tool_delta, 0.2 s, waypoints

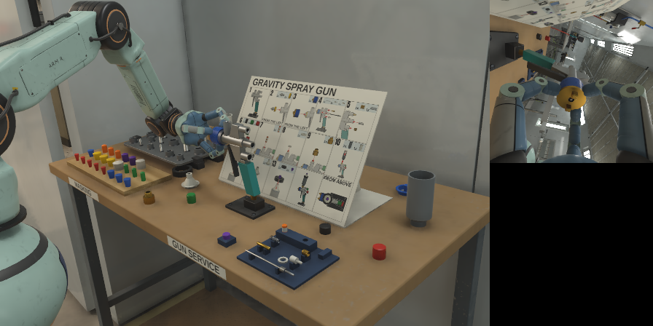R -84 323 1054, 67 0 -74, -14 -98 -13, 36, tips 0 -26 132, 21 14 131, -19 19 132. Base. Camera 1268, -2 35 94, 100 7 0

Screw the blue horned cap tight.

R499499500500500501485t500504498i496499499m502492498 B500500500
